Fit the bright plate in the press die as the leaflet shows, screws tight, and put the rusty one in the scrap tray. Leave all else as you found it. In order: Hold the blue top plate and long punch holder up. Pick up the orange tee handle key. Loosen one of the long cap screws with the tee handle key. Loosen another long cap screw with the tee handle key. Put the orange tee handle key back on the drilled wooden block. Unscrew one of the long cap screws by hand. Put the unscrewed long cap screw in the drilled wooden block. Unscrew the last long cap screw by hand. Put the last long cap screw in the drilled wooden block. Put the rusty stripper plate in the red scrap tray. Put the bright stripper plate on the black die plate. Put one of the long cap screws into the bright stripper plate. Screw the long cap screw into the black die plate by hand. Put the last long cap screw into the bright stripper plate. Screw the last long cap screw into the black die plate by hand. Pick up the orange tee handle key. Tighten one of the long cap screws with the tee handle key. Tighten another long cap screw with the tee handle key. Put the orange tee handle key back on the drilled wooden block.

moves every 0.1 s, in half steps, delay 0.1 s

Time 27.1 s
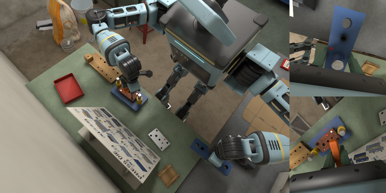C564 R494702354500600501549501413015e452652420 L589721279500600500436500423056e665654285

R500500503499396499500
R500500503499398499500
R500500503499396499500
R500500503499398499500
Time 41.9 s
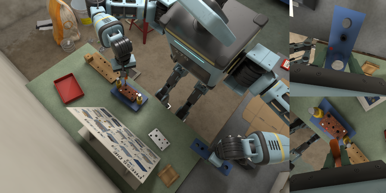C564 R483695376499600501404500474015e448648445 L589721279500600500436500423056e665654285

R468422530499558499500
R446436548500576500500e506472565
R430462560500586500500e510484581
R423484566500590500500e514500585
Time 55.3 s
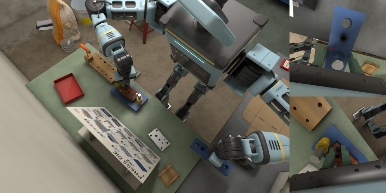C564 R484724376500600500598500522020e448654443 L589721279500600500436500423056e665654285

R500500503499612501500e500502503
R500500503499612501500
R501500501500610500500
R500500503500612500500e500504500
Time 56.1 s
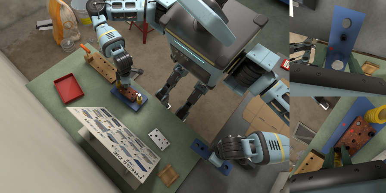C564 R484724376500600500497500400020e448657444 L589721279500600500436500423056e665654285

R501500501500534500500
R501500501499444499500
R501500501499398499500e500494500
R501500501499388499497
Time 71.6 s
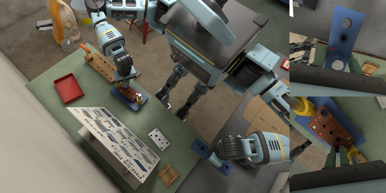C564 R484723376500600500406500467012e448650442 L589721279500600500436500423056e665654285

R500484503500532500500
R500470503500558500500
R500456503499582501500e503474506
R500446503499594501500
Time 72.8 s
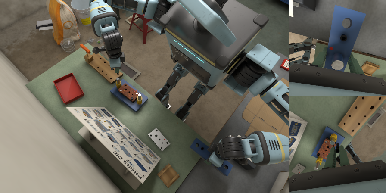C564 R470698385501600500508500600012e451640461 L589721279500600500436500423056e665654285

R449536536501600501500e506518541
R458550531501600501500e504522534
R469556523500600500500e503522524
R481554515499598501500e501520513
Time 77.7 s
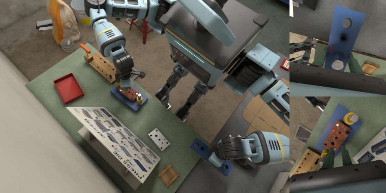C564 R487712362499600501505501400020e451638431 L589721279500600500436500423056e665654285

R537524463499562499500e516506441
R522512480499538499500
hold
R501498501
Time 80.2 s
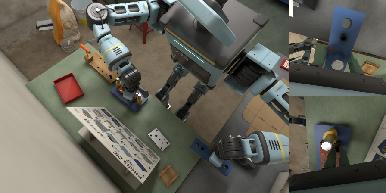C564 R494724355500600500476500403012e454643416 L589721279500600500436500423056e665653285

R500498503499382499500
R500500503499382499500
R500500503499384499500
R500500503499384499500e501496499
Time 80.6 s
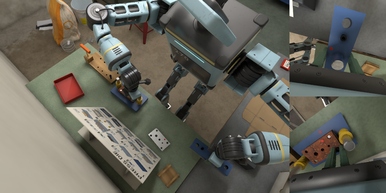C564 R494724355500600500561500421012e454644417 L589721279500600500436500423056e665654285

R500500503500382500500
R500500503500382500500
R500500503499382499500
R500500503499382499500e500502500
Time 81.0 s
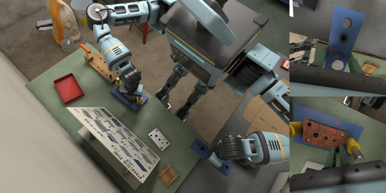C564 R494724355500600500600500497012e454644417 L589721279500600500436500423056e665653285

R500500503499384499500
R500500503500384500500
R500500503500384500500e500498500
R500500503499382499500
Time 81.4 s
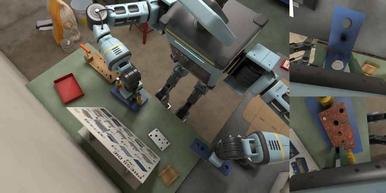C564 R494724355500600500566500575012e453645417 L589721279500600500436500423056e665654285

R500500503499382499500
R500500503500384500500e502502496
R500500503500384500500
R500500503500384500500
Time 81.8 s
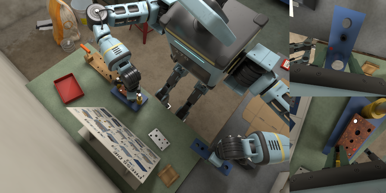C564 R494724355500600500482500598012e453645417 L589721279500600500436500423056e665654285

R500500503500382500500e500498500
R500500503500384500500
R500500503501384499500
R500500503501384499500e500498500
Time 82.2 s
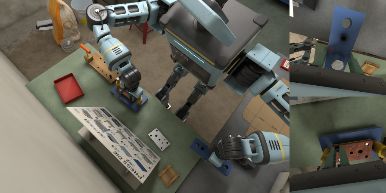C564 R494724355500600500412500548012e453645417 L589721279500600500436500423056e665654285

R500500503499384499500
R500500503499398499500
R500500503500442500500
R500500503500482500500
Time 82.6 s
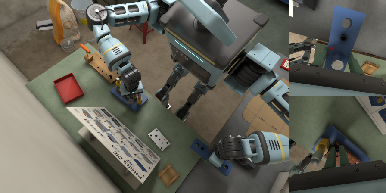C564 R494724355500600500406500466012e453646417 L589721279500600500436500423056e665653285

hold
hold
R500500503500548500510e500494500
R500500503500596500508
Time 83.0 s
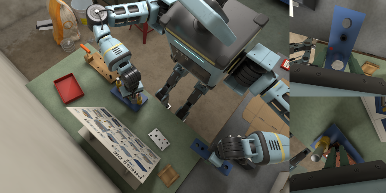C564 R494724355500600500409500459012e453646417 L589721279500600500436500423056e665653285

R500500503500612500500
R499498501499612501500e501498499
R500500503499612501500
R501500501500612500500
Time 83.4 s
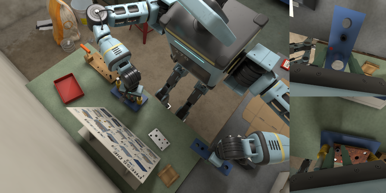C564 R493724355500600500411500545020e453645417 L589721279500600500436500423056e665653285

R500500503500612500500e500494500
R500498503500612500500
R500498503500612500500
R500500503500612500500
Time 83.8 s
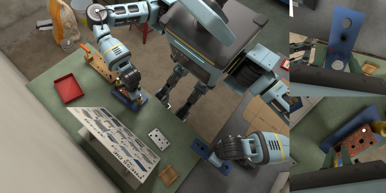C564 R494724355500600500476500597020e453645417 L589721279500600500436500423056e665654285

R500500503500610500500e501496499
R500498503500612500500
R500498503500612503500
R500500503501612501500e502498496
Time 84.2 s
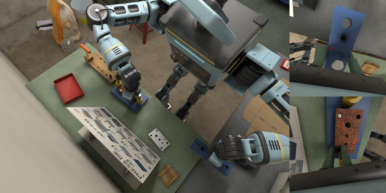C564 R494724355501600500558500582020e453645417 L589721279500600500436500423056e665653285

R501498501500612500500
R500498503499612501500
R500500503499612501500e501498499
R500500503500612500500
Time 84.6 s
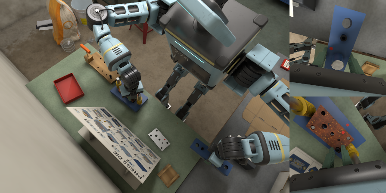C564 R494724355500600500599500511020e453644417 L589721279500600500436500423056e665654285

R500500503500612500500
R500500503500612500500e501496499
R500498503500612500500
R500498503500614500500
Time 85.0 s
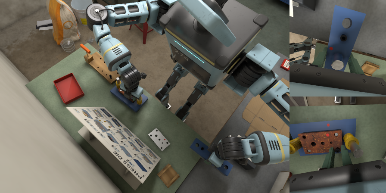C564 R494724355500600500573500432020e454644417 L589721279500600500436500423056e665653285

R500502503501612501500e502496496
R500500503501612501500
R500498503499608501489
R500498503499534501500
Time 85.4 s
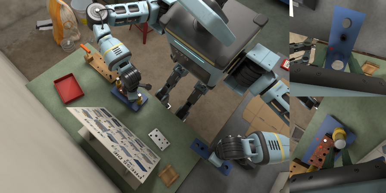C564 R494724355500600500497500400020e454644417 L589721279500600500436500423056e665654285

R500500503500444500500e500498500
R500500503500400500500
R500500503500388500500
R500500503500388500500e500500500
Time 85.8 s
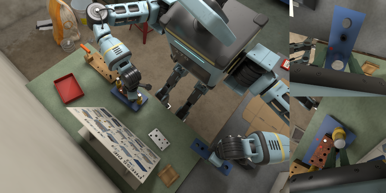C564 R494724355499600500536500407012e454644417 L589721279500600500436500423056e665654285

R500500503501388499500
R500500503501386499500
R500500503499388499500e501498499
R500500503499388499500
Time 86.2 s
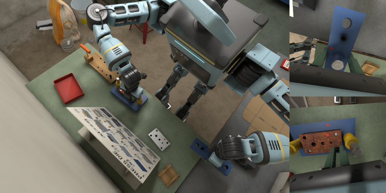C564 R494724355500600500594500466012e454644417 L589721279500600500436500423056e665654285

R500500503499386499500
R500500503499390499500
R500500503499388499500e500500500
R500500503500388500500
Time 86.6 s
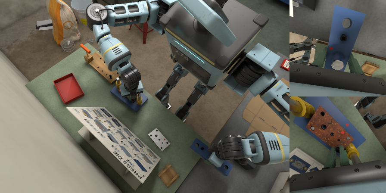C564 R494724355500600500592500539012e453645417 L589721279500600500436500423056e665654285

R500500503500388500500
R500500503500388500500e500500500
R500500503499388499500
R500500503500386500500
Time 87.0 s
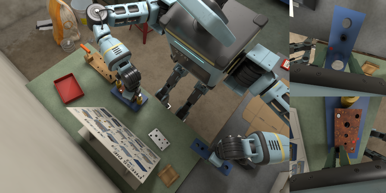C564 R494724355500600500531500595012e453645417 L589721279500600500436500423056e665654285

R500500503500388500500e500500500
R500502503500388500500
R500502503501388499500
R500502503501388499500e502498496
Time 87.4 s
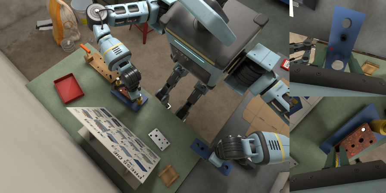C564 R494724355500600500449500586012e453645417 L589721279500600500436500423056e665653285

R500502503499388499500
R500502503499388499500
R500502503500388500500
R500502503500388500500e502500496
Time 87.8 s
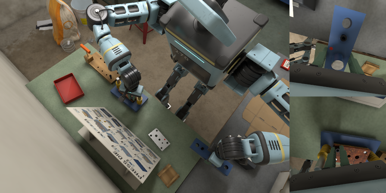C564 R494724355500600500400500507012e453646417 L589721279500600500436500423056e665654285

R500502503500418500500
R500502503500462500500
hold
hold
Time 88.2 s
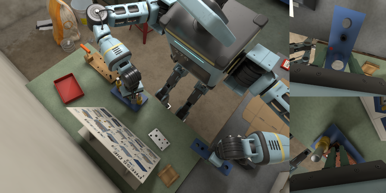C564 R494724355500600500409500460012e453645417 L589721279500600500436500423056e665654285

R500502503500548500510
R500502503500596500508e501498499
R500502503500614500500
R501498501499612501500
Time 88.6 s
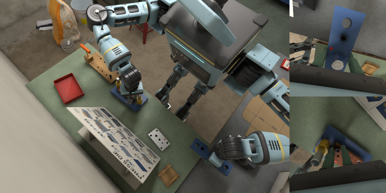C564 R494724355500600501400500494021e453645417 L589721279500600500436500423056e665654285

R500500503500612500500e500498500
R500498503500612500500
R500498503500612500500
R500498503499612501500e501496499
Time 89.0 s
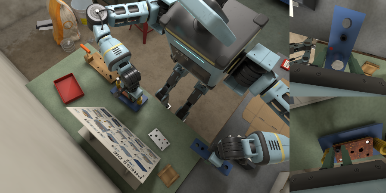C564 R494724355500600501438500579020e453645417 L589721279500600500436500423056e665654285

R500500503499612501500
R501498501500612500500
R500500503500610500500e500498500
R499500501500612500500
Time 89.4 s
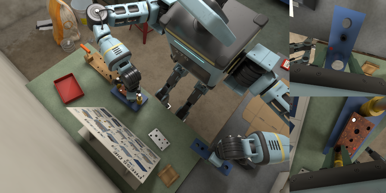C564 R494724355500600500519500598020e453645417 L589721279500600500436500423056e665654285

R500498503500614500500
R500500503500612500500e501496499
R500500503501612501500
R500498503501612501500
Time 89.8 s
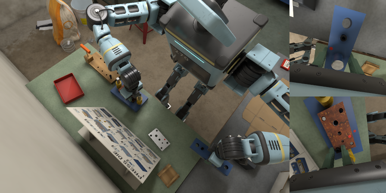C564 R493724355500600500586500551020e454644417 L589721279500600500436500423056e665654285

R500500503499612501500
R500500503499614501500e501496499
R500500503500612500500
R500498503500612500500
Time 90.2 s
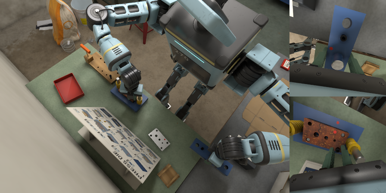C564 R494724355500600500595500467020e454644417 L589721279500600500436500423056e665654285

R500500503500612500500e501496499
R500500503500612500500
R500498503501612501500
R500500503501612501500
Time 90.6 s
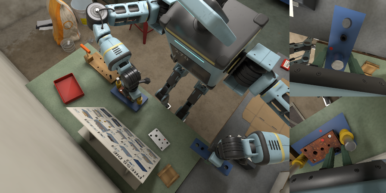C564 R494724355500600500547500412020e454644417 L589721279500600500436500423056e665653285

R501500501499606501488e500494500
R500500503499536501500
R500498503500446500500
R500498503500400500500
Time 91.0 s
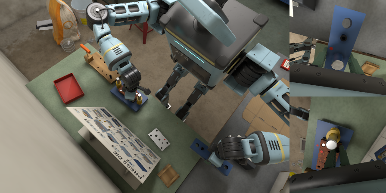C564 R494724355500600500488500401012e454643417 L589721279500600500436500423056e665654285

R500498503499390499500e501500499
R500498503500386500500
R500498503500386500500
R500498503499388499500e501502499
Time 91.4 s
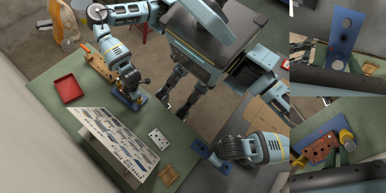C564 R494724355500600500571500430012e454644417 L589721279500600500436500423056e665654285

R500498503499388499500
R500498503499388499500
R500498503500388500500e500500500
R501498501500386500500
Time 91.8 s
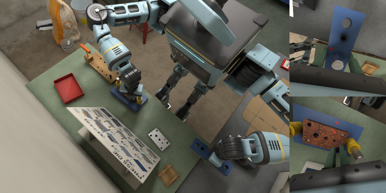C564 R494724355500600500600500497012e453645417 L589721279500600500436500423056e665654285

R501498501500388500500
R501498501499388499500e501496499
R500498503500388497500
R500498503501388499500
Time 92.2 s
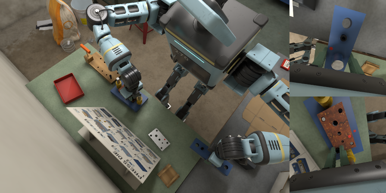C564 R493724355500600500568500573012e453644417 L589721279500600500436500423056e665654285

R500500503500388500500
R501500501499386499500e500500500
R500500503499388499500
R500500503500388500500
